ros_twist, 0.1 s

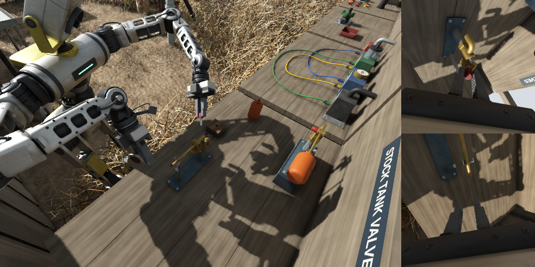R 453 -202 195, 50 -20 -84, 78 -32 54, 24. L 538 68 182, 31 -76 -58, 79 -13 59, 16. Base. Camera 676 -486 731, -15 63 -76, 95 32 8

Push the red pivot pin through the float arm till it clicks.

right_twist: {linear: {x: 0.000, y: 0.000, z: 0.000}, angular: {x: 0.00, y: 0.00, z: 0.00}}
right_gripper: {position: 0.024}
left_twist: {linear: {x: -0.031, y: -0.047, z: 0.004}, angular: {x: -0.51, y: 0.08, z: 0.50}}
left_gripper: {position: 0.000}
cmd_vel: {linear: {x: 0.000, y: 0.000}, angular: {z: 0.00}}
